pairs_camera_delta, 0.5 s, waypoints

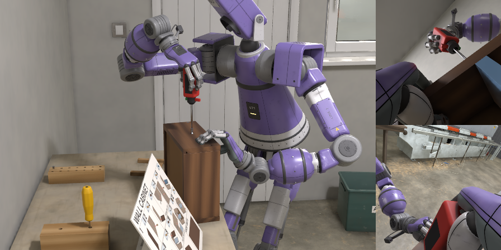R 19 -132 1670, 23 89 39, 60 19 -78, 33, tips -2 21 122, 22 65 124, 5 73 126, -14 67 122. L 39 61 1635, -97 8 -25, 1 97 25, 10, tips 15 -34 124, 20 -59 126, 3 -59 125, -13 -58 122. Base. Camera 791, -1 -96 -29

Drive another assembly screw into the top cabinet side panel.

R: position x=-1 y=+12 z=+4 rotation rx=+0.7 ry=+1.4 rz=+0.4 grip=-15 thumb thumb_x=+20 thumb_y=+50 thumb_z=-22 index index_x=-2 index_y=-25 index_z=-11 middle middle_x=-1 middle_y=-19 middle_z=-7 ring ring_x=+2 ring_y=-9 ring_z=-3 | L: position x=+0 y=+1 z=+0 rotation rx=+0.2 ry=+0.0 rz=-0.3 grip=-10 thumb thumb_x=+4 thumb_y=-36 thumb_z=-19 index index_x=-1 index_y=+25 index_z=-11 middle middle_x=+1 middle_y=+11 middle_z=-5 ring ring_x=+1 ring_y=+9 ring_z=-4 | base forward=+0 left=+0 turn_left=+0.0
